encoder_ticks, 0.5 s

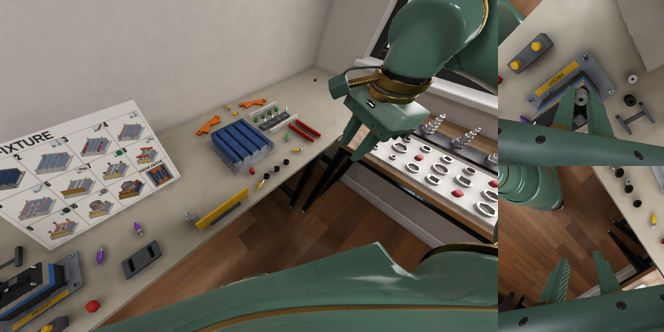R joints 89 71 -59 136 -126 139 -74, 308 -290 297, 0 0 -100, 100 -3 0, 34. L joints 74 112 -95 118 107 -76 2, 226 540 99, -1 0 -100, 44 90 -1, 17. Torso joints 374. Base. Camera 126 -19 553, 59 -15 -80, -25 -97 0
3066,2856,1372,3601,610,3633,1203,34,2886,3325,968,3392,3265,1182,2071,17,374,0,0,2048

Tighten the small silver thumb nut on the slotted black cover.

3069,2857,1373,3601,611,3636,1202,34,2893,3327,966,3393,3269,1177,1879,32,373,0,0,2048
